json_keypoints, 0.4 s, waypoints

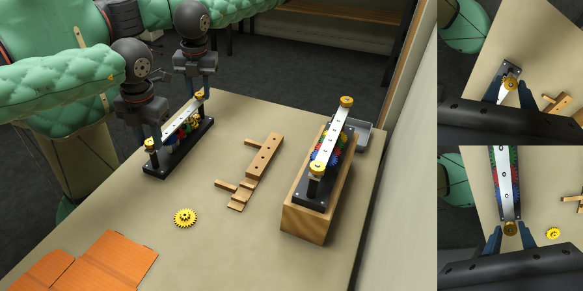R 557 -28 103, 0 0 -100, 92 39 0, 35. L 493 190 104, 0 0 -100, 83 55 0, 35. Camera 1104 -322 606, -55 52 -66, 71 70 -5
{"right": {"points": [556.5, -28.4, 223.1, 531.4, -39.3, 103.1, 582.0, -17.7, 103.1]}, "left": {"points": [493.1, 190.3, 224.1, 515.8, 205.4, 104.1, 470.0, 175.1, 104.2]}}

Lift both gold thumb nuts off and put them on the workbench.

{"right": {"points": [556.9, -28.0, 222.8, 547.9, -32.2, 102.8, 566.3, -24.3, 102.8]}, "left": {"points": [493.6, 190.6, 223.7, 501.6, 196.0, 103.6, 484.9, 185.0, 103.7]}}
